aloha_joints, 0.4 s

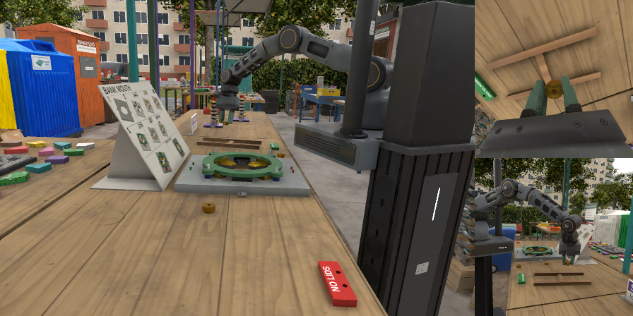R joints -28 62 60 15 64 -121, 555 309 103, -18 17 -97, 62 78 2, 28. Torso joints 589. Base. Camera -727 776 302, 89 -37 -26, -37 -93 3
[-0.482, 1.080, 1.039, 0.263, 1.125, -2.114, 0.30, 0.589, 0.000, 0.000, 0.000]

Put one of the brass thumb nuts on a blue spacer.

[-0.486, 1.078, 1.038, 0.261, 1.127, -2.109, 0.20, 0.589, -0.008, 0.000, 0.052]
